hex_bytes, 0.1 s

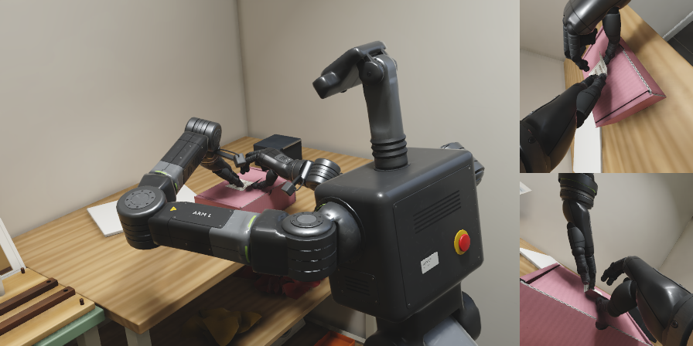R -69 591 1476, -63 61 49, -48 -79 37, 33, tips 15 21 124, 24 69 125, 6 69 125, -10 40 66, -21 39 59. L -170 617 1412, -35 94 4, -47 -14 -87, 28, tips 55 -104 74, 32 -142 97, 5 -151 105, -18 -145 98, -40 -123 85. Base. Camera 701, -3 37 93, 100 8 0

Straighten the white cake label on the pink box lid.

7FF8007EB8008008009D87F27EC800800813800800813800800800800800800800800800800800800800BBB800800800800800800800800800800800800800800800800800800
